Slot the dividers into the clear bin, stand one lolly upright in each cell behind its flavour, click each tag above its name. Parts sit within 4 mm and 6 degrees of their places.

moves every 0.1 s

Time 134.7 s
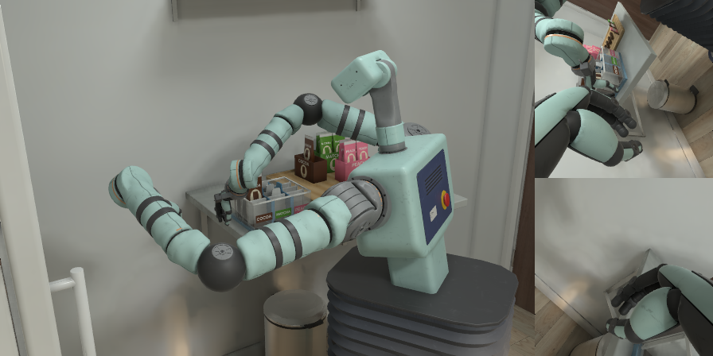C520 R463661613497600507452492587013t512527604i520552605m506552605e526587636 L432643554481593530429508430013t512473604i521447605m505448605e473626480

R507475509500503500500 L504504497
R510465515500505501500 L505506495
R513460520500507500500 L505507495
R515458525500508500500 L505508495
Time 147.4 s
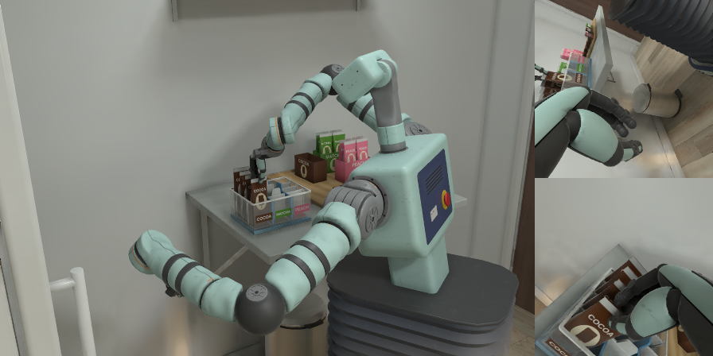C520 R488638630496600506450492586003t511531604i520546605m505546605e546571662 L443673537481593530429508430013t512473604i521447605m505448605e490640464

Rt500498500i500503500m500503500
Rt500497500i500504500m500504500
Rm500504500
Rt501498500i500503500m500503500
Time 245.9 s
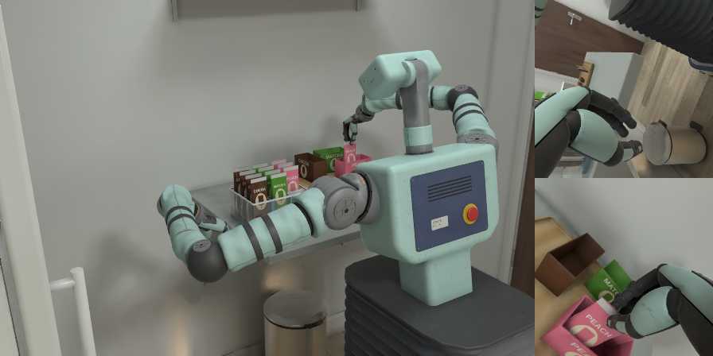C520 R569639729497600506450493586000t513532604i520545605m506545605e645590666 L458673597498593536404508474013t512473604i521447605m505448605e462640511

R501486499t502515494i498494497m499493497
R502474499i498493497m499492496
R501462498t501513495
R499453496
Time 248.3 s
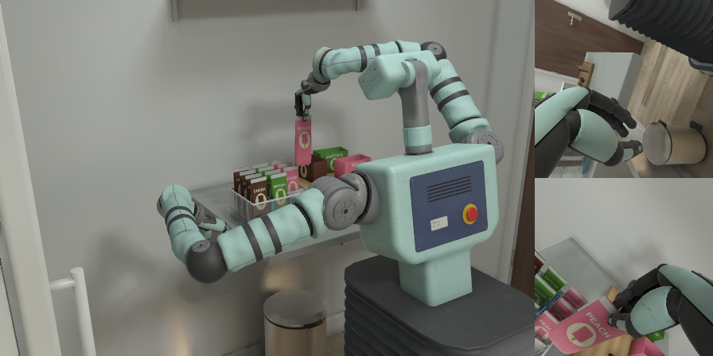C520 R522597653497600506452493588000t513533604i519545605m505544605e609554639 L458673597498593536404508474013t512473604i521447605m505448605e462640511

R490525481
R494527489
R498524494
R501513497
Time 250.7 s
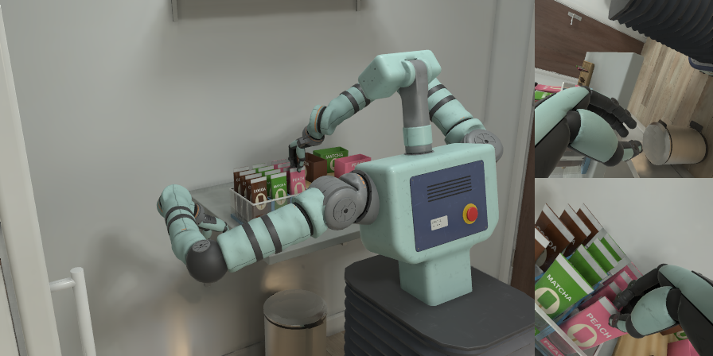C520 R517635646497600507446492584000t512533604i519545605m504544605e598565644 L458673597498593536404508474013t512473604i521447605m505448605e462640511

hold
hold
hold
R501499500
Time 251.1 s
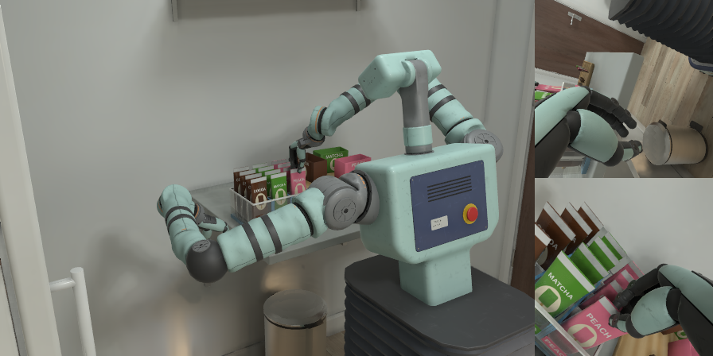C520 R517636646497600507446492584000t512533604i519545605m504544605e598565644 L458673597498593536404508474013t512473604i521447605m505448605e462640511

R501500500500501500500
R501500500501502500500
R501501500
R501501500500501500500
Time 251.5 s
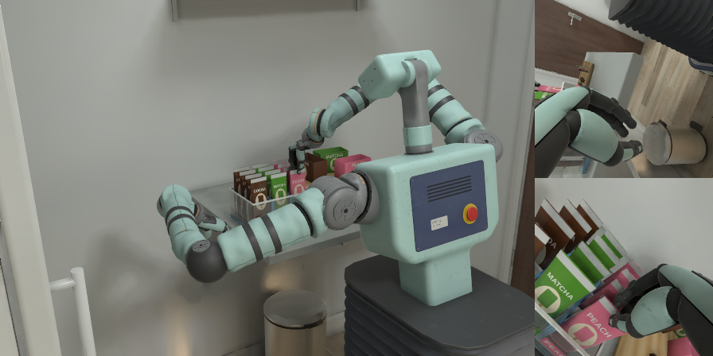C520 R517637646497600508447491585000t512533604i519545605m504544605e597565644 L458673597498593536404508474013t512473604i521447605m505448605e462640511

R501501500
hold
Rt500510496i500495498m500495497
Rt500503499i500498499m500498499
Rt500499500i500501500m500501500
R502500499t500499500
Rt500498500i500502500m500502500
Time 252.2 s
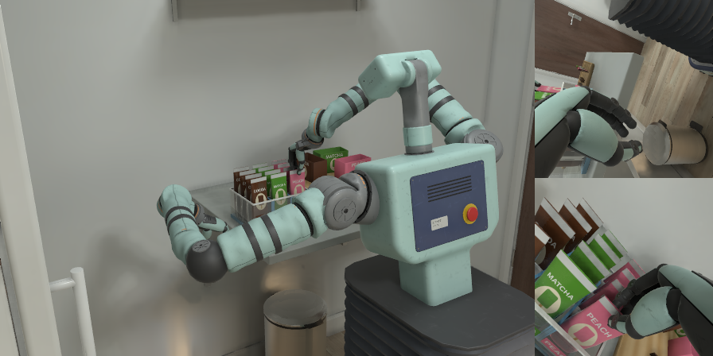C520 R517637646497600508448492585002t512532604i520546605m504545605e597566644 L458673597498593536404508474013t512473604i521447605m505448605e462640511

Rt500498500i500503500m500503500
Rt500496500i500505500m500506500
Rt500496500
Rt501497500m501504500
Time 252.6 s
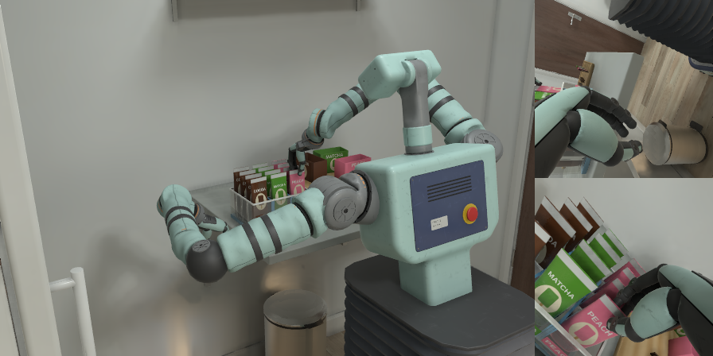C520 R517637646497600508448492585010t512528604i519551605m504550605e597566644 L458673597498593536404508474013t512473604i521447605m505448605e462640511

hold
hold
hold
R501498501499503500500i501501500
R501497501498505501500t500502500i501498500m500497500
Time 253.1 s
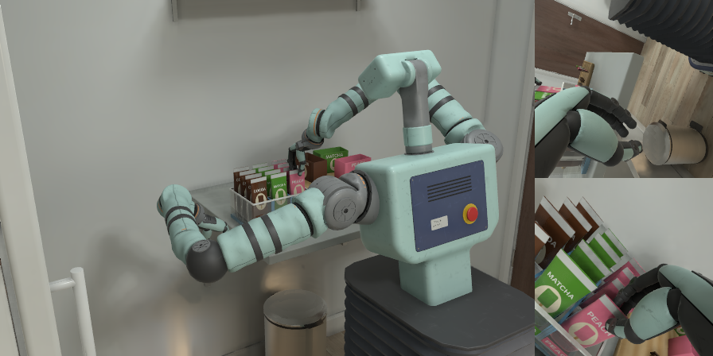C520 R517637647497600507449492586013t512527604i520552605m505552605e597566643 L458673597498593536404508474013t512473604i521447605m505448605e462640511

R501497500499504501500t500504500i500496500m500495500
Rm500495500
Rt500504500i500496500m500495500
Rt500504500i500496500m500495500
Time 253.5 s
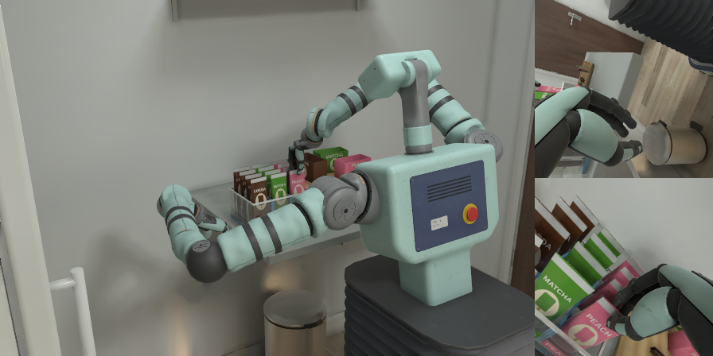C520 R517637647497600506452493588005t513530604i520548605m505547605e596565643 L458673597498593536404508474013t512473604i521447605m505448605e462640511

Rt500504500i500496500m500495500
Rt500499500i500495500m500499500
Rt500503499i500499500m500498499
Rt501509496i499497498m500496497
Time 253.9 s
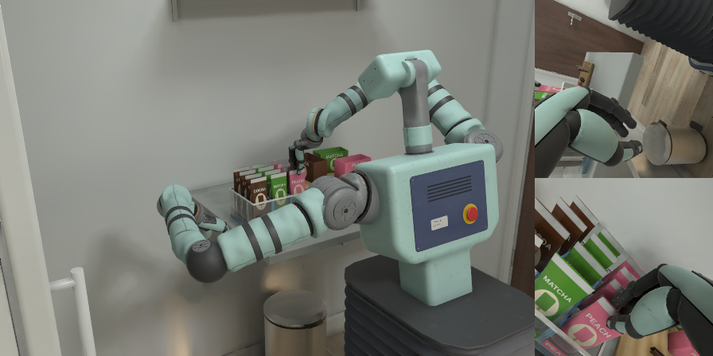C520 R517637647497600507452493588002t513530605i520545606m505545606e596565643 L458673597498593536404508474013t512473604i521447605m505448605e462640511

Rt502516494i498496497m499494496
Ri498495497m499493496
Rt501514495i498494498
Rt501513495
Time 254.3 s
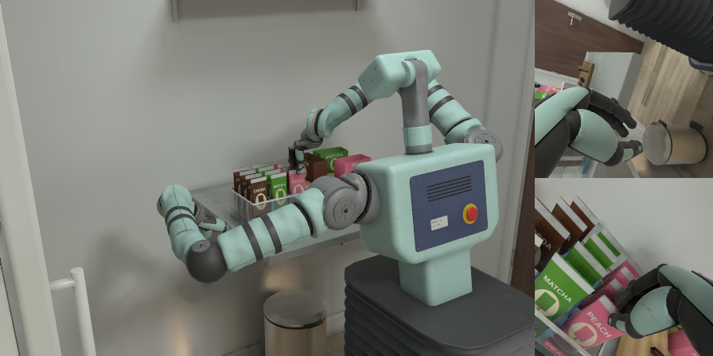C520 R517637647497600506452493588000t513533604i519546605m505544605e596565643 L458673597498593536404508474013t512473604i521447605m505448605e462640511

hold
Ri499493497
hold
hold
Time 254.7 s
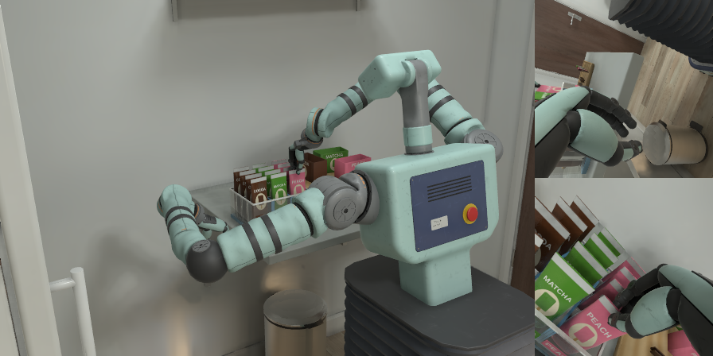C520 R517637647497600507452493588000t513533604i519545605m505544605e596565643 L458673597498593536404508474013t512473604i521447605m505448605e462640511

R501496500
R501494500
R502495499
R502497499
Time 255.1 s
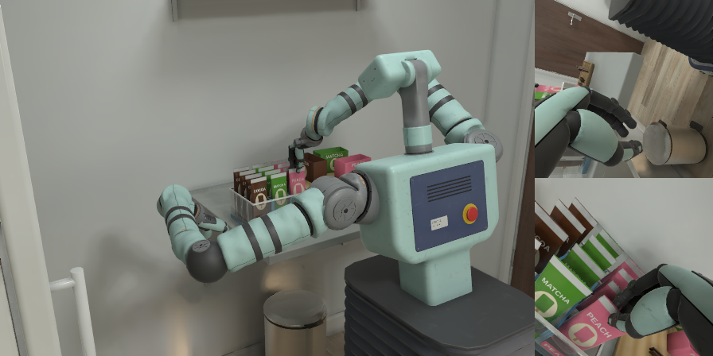C520 R517636647497600506452493588000t513533604i519545605m505544605e597565643 L458673597498593536404508474013t512473604i521447605m505448605e462640511

hold
hold
R501499499500498500500
R502499499500496500500
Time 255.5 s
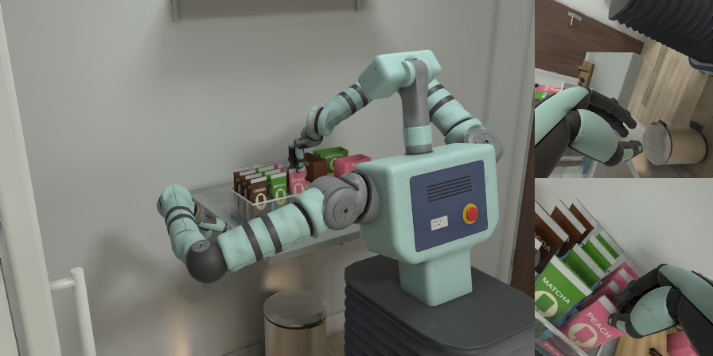C520 R517636647497600507452493587000t513533604i519545605m505544605e597565643 L458673597498593536404508474013t512473604i521447605m505448605e462640511

R502499499500496500500
R502500499500496500500
R502501499500496500500
R502501499500497500500
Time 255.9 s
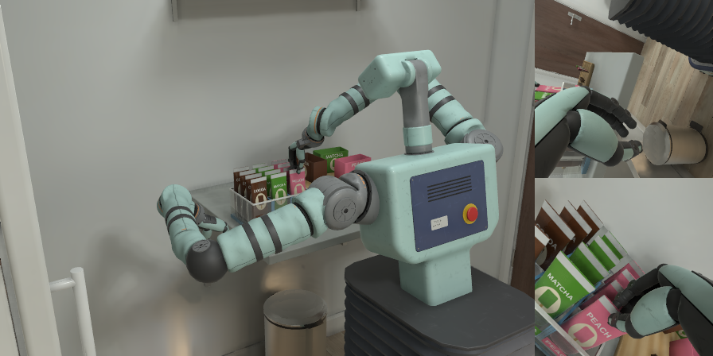C520 R517637646497600506446493584000t513533604i519545605m505544605e598566645 L458673597498593536404508474013t512473604i521447605m505448605e462640511

R501501499500498501500t500513495m500494497
R501501499
R502500500500500500500
R502500500t500509497i499495498m499495498
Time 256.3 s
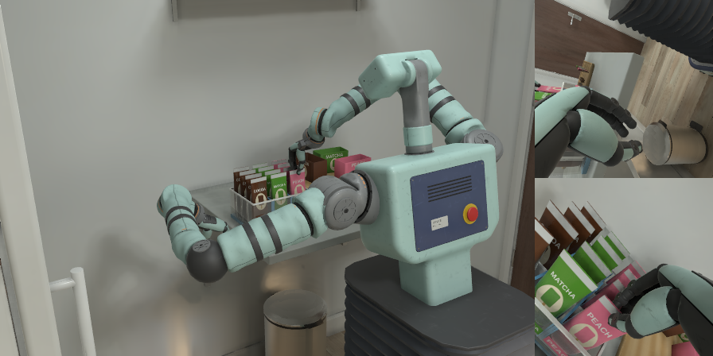C520 R517637646496600506444493583000t513533604i519545605m506544605e598567645 L458673597498593536404508474013t512473604i521447605m505448605e462640511

Rt500503499i500498499m499498499
Rt500499500i500501500m500501500
Rt500499500i500502500
Rt500499500i500502500m500502500
Rt500498500i500503500m500503500
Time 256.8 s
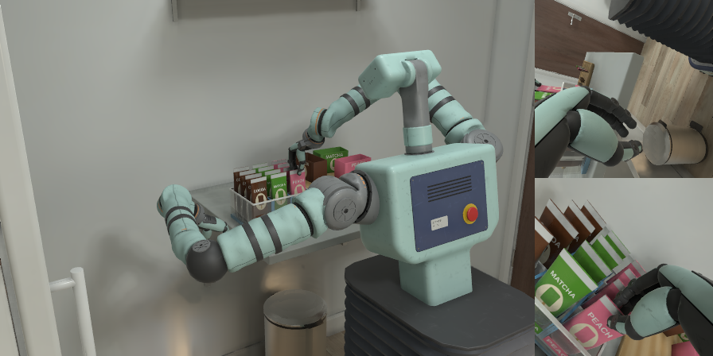C520 R517637646496600506444493583003t512531604i520547605m506546605e598567645 L458673597498593536404508474013t512473604i521447605m505448605e462640511

Rt500496500i500504500m500505500
Rm500504500
Rt500498500m500504500
Rt500499500i500502500
Rm500502500
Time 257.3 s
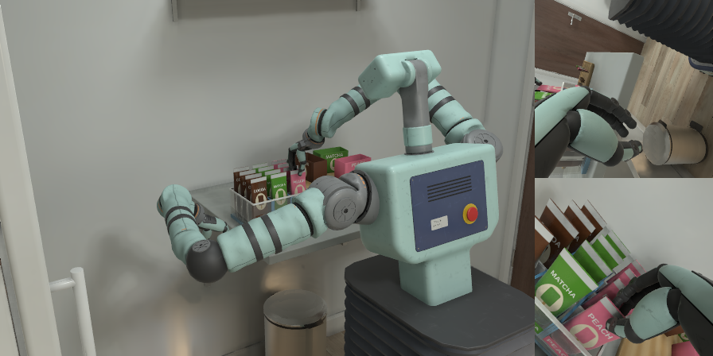C520 R517638646496600506444493583012t512527604i520552605m505552605e598567645 L458673597498593536404508474013t512473604i521447605m505448605e462640511

hold
Rt500499500
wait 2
R501491500
R501484500
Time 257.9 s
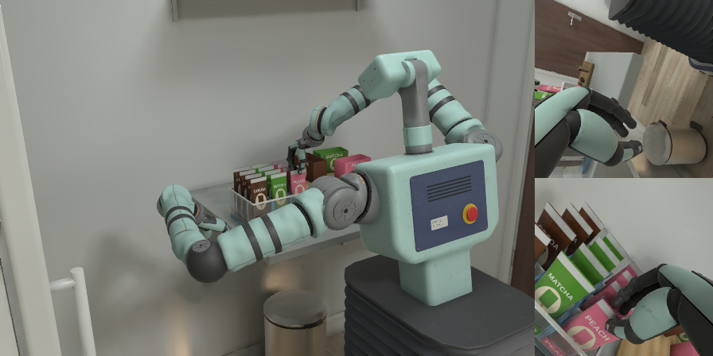C520 R517635647496600506445493583013t512527604i520552605m505552605e599566645 L458673597498593536404508474013t512473604i521447605m505448605e462640511

R502482499
R502483499
R501489499
hold
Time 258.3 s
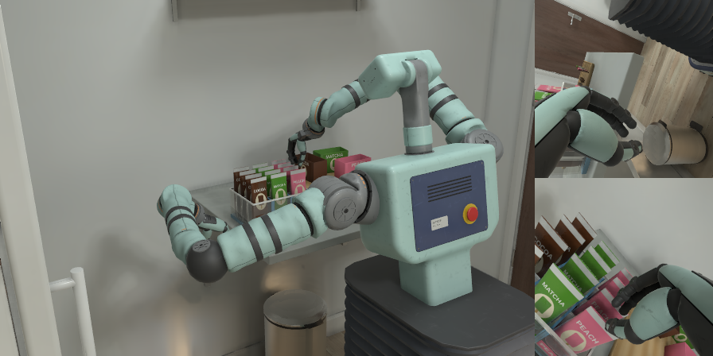C520 R517630646496600506444493583013t512526604i520552605m505552605e601564644 L458673597498593536404508474013t512473604i521447605m505448605e462640511

R502498500
hold
hold
Rt500496501i500506502m500497498
Rt500485503i499518503m499488488
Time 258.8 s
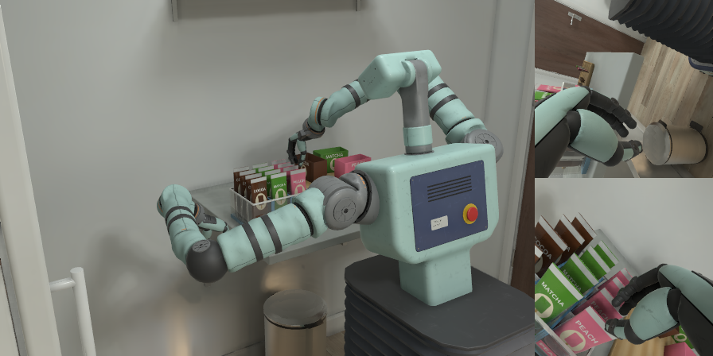C520 R517630646496600506444493583014t512526604i520553605m505552605e601564644 L458673597498593536404508474013t512473604i521447605m505448605e462640511

Rt500472501i498529501m499485473
Rt500468498i495530497m500488465
Rt501476497i495520496m500496474
Ri495510497m501499486
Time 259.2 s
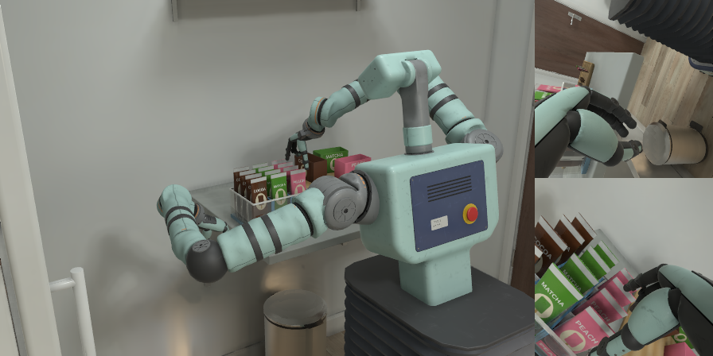C520 R517630646496600506444493583054t512495605i516586605m505536570e601564644 L458673597498593536404508474013t512473604i521447605m505448605e462640511

Rm500499495
Rm500500495
hold
R504499500500498500500
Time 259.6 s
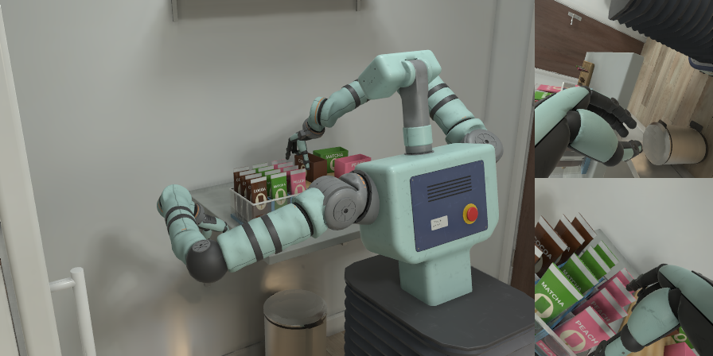C520 R517630646496600506444493583060t513490603i513589604m505537563e601564644 L458673597498593536404508474013t512473604i521447605m505448605e462640511

R507499500501495500500t500507501i500497501
R513498501502490499500t500512501i500492501
R519498502502486499500t500514501i500488501
R526499503503481498500t500505500i500489500
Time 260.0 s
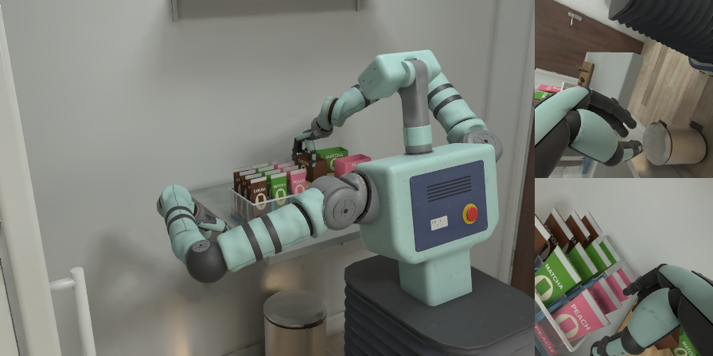C520 R523630648496600509430491571043t513502605i513578607m505537562e608565649 L458673597498593536404508474013t512473604i521447605m505448605e462640511

R531499504504476497500t499505500i500493499
R535499505504473497500t500506500i500501500
R538499506505470497500t500503500i500499500
R539499505505469497500t500504500i500495500
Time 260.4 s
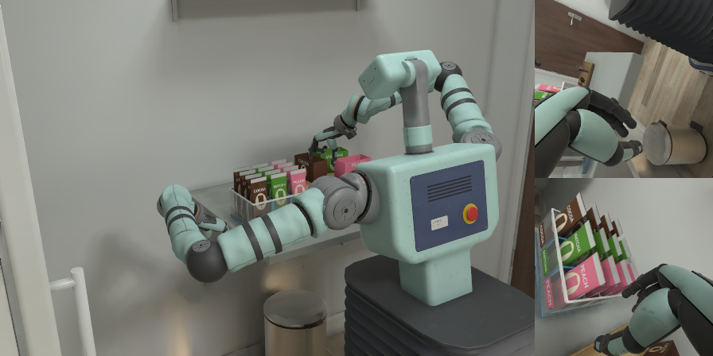C520 R536630650496599514409490540037t513506605i513576606m505537562e629571658 L458673597498593536404508474013t512473604i521447605m505448605e462640511

R539499505505469497500t500509500i500488500m501500497
R539503505505469497500t500514499i501484499
R539510506504470496500t500497500i500504500m500500501
R538522506504471496500
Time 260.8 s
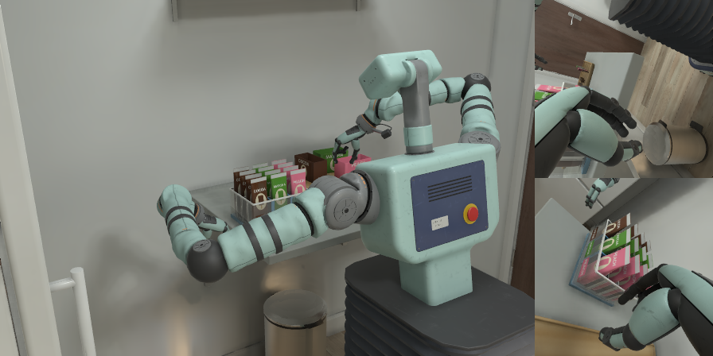C520 R555634654491598520401494488026t513513605i513566606m505536561e651581661 L458673597498593536404508474013t512473604i521447605m505448605e462640511

R536534505504472497500
R531542504504475497500
R526545504503480498500t500498500e514525501
R520540503503485498500e509518501
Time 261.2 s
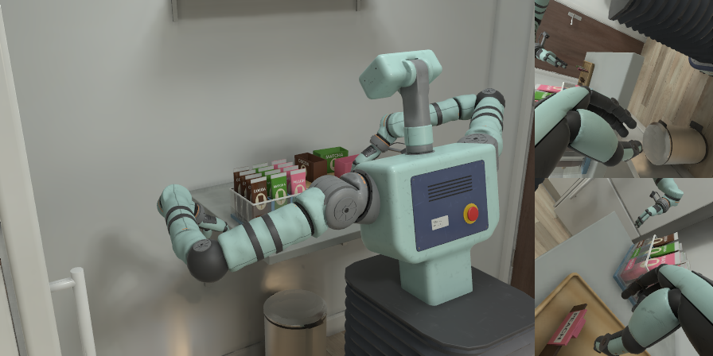C520 R567653657487597521411498455037t513506605i513574606m505537563e663593661 L458673597498593536404508474013t512473604i521447605m505448605e462640511

R514529501502489498500
R508515500501494499500
hold
hold
hold
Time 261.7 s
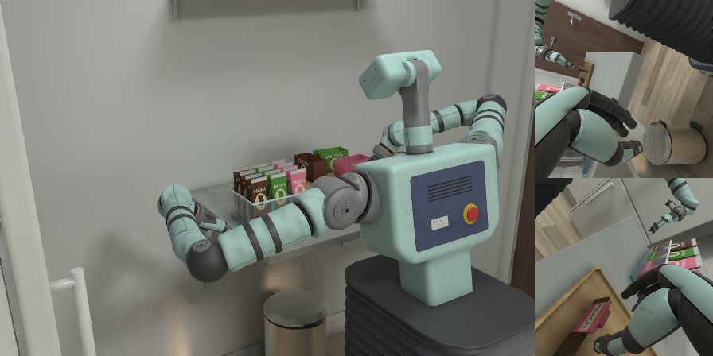C520 R570659657486597522415500448038t513505605i513574606m505537563e665596661 L458673597498593536404508474013t512473604i521447605m505448605e462640511

hold
hold
R500499499
hold
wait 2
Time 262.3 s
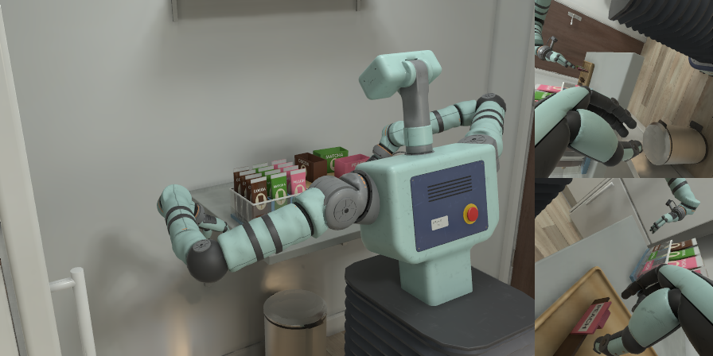C520 R570659657487597522414500448038t513505605i513574606m505537563e665596661 L458673597498593536404508474013t512473604i521447605m505448605e462640511

R501506499500499500500
R502513499t500502500i500499500
R502514500t500504500i500497500
R501511499
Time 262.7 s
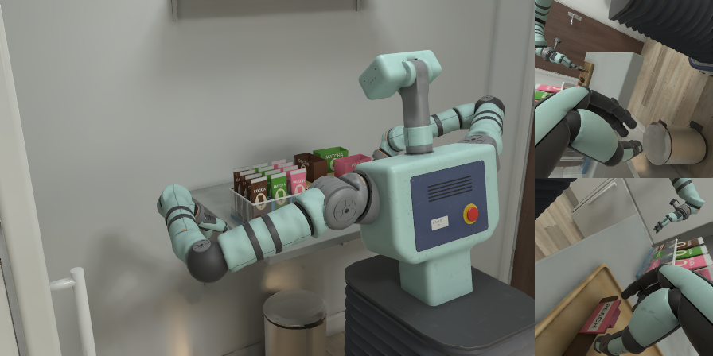C520 R570664657487597522415500447036t513507605i513573606m505537563e664599662 L458673597498593536404508474013t512473604i521447605m505448605e462640511

R501505499t500504500i500497500
R501501499t500503500i500497500
Rt500503500i500497500
Rt500503500i500496500
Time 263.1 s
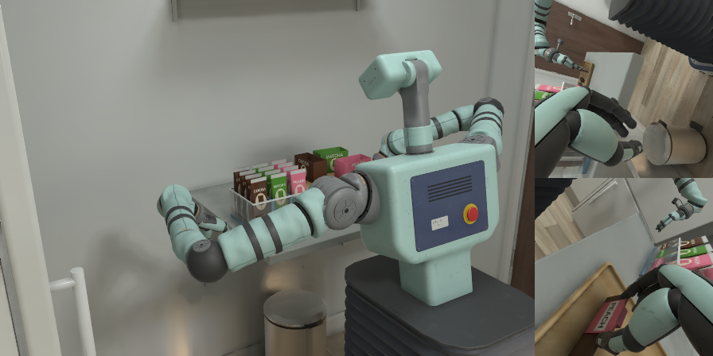C520 R570665657486597522415500447030t513510605i513569606m505537563e664600662 L458673597498593536404508474013t512473604i521447605m505448605e462640511

Rt500499500i500501500
Rt500503500i500497500m500500499
R501497499m500500497
R501493499
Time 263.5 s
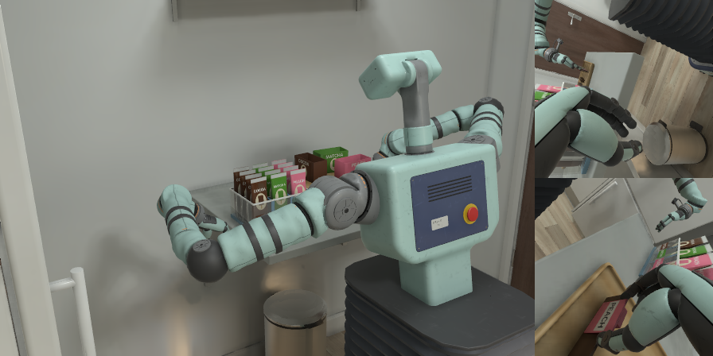C520 R570665657486597522415500447030t513511605i513569606m505537561e664600662 L458673597498593536404508474013t512473604i521447605m505448605e462640511

R500488499t500504499i500496499m500500497
R498478498m500500497
R495467497
R489460495t500504500
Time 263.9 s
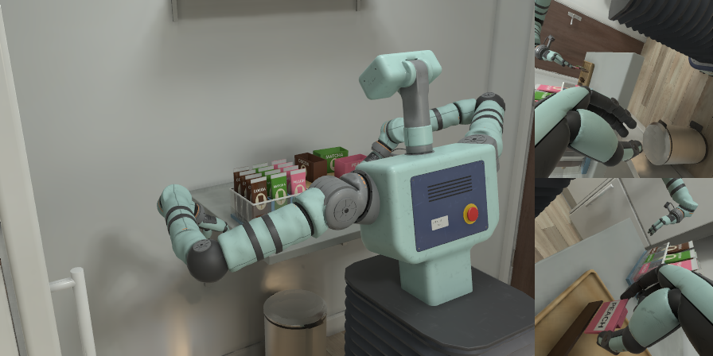C520 R568654656486597522415500447029t513511604i513568605m505537558e664596661 L458673597498593536404508474013t512473604i521447605m505448605e462640511

R483457493
R475463491500501500500e475481505
R468471489e468481507
R462482486499501500500
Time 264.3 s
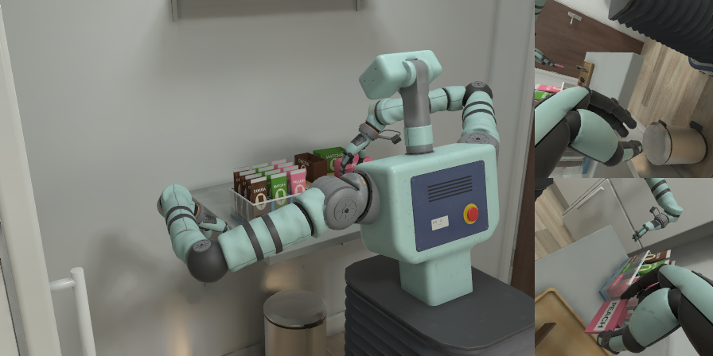C520 R556639652487597522414500448029t513511605i513568605m505537557e654587663 L458673597498593536404508474013t512473604i521447605m505448605e462640511

R457491484
R455495483500501501500
R455498483500502501500
R459499484
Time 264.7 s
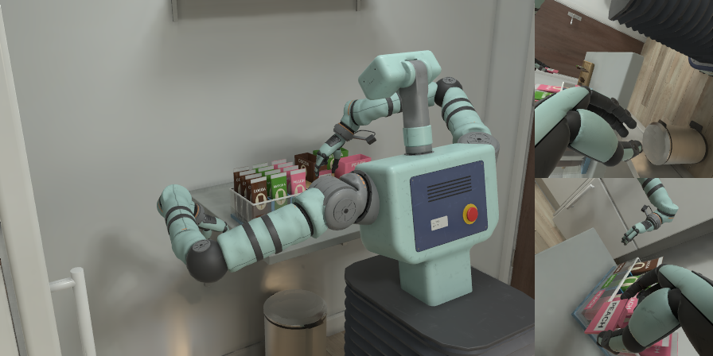C520 R538638645488597521413500450029t513511605i513568605m505537557e633584665 L458673597498593536404508474013t512473604i521447605m505448605e462640511

R464500486500501501500e460497498
R471502489e467499497
R478505491500501501500e474503498
R485507494e482504499
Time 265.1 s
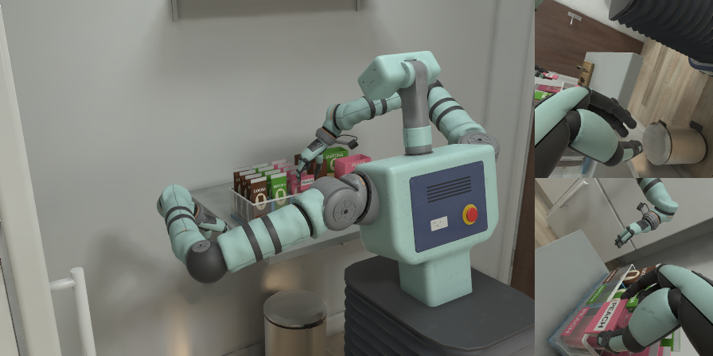C520 R523640639489597521413500452029t513511605i513568605m505537557e618583663 L458673597498593536404508474013t512473604i521447605m505448605e462640511

R491507497e488505500
R497504498e494503500
hold
hold
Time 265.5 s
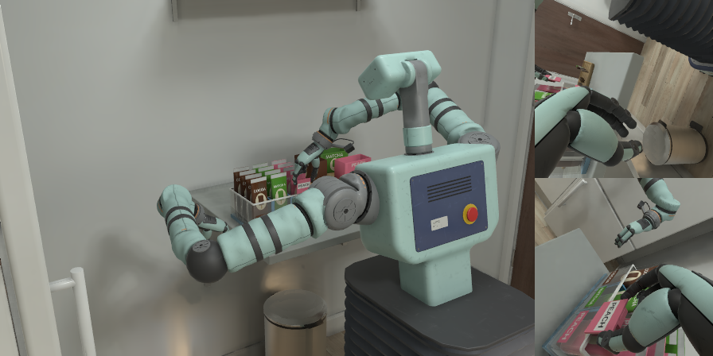C520 R521642638488597521413500452029t513511605i513568605m505537557e615584662 L458673597498593536404508474013t512473604i521447605m505448605e462640511

hold
R501502501501499501500
R500506503503499502500
R500508503
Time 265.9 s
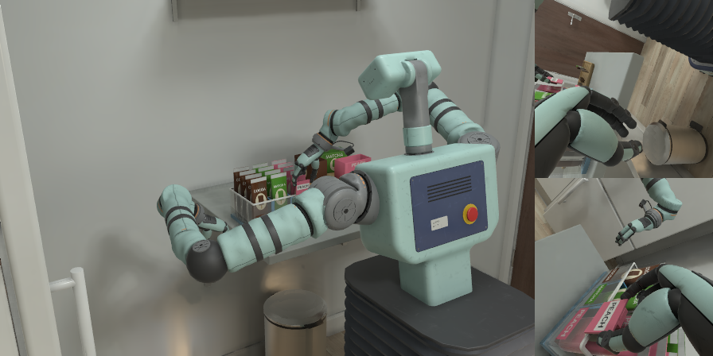C520 R521643639487596523413500451029t513511605i513568605m505537557e615584663 L458673597498593536404508474013t512473604i521447605m505448605e462640511

R500508502
R501508502
R501508501
R501507500
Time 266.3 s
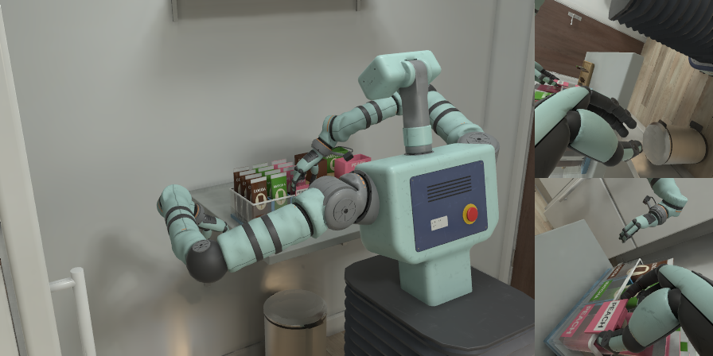C520 R520648640486596523413500451029t513511605i513568605m505537557e614587664 L458673597498593536404508474013t512473604i521447605m505448605e462640511

R501505499
R502503499
R502502499t499503500
Rt500501500i500499500
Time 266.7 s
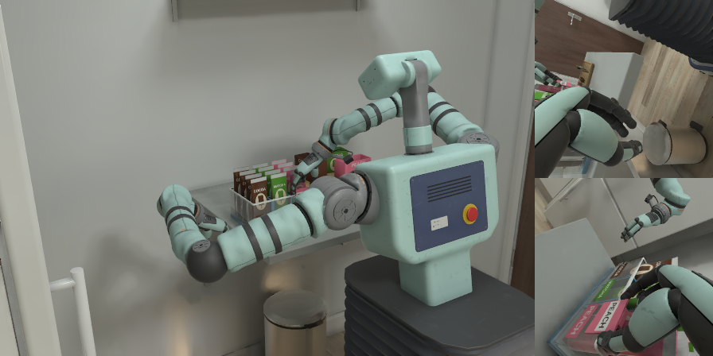C520 R521650640486596523413500451030t512511605i512569605m505537557e613588664 L458673597498593536404508474013t512473604i521447605m505448605e462640511

R501499500t500499500i500501500
Rt501499500i500502500
Rt501498500i500502500
Rt500497500i500503500
Rt500496500i500504500
Rt500496500m500500502
Rm500500503
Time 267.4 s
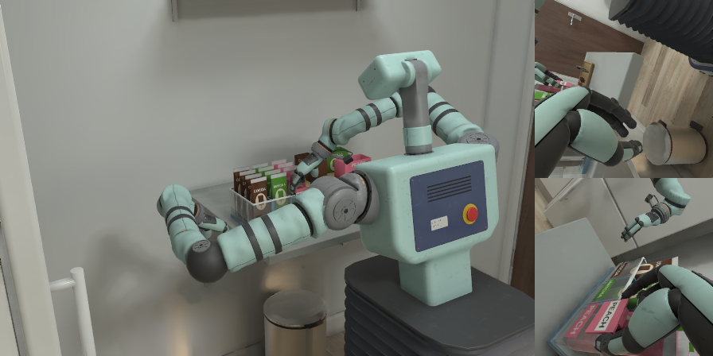C520 R520650640486596523413500451036t513506605i512573605m505537558e613588664 L458673597498593536404508474013t512473604i521447605m505448605e462640511

Rm500500504
R502497499
R502493499m500500502
R501488499
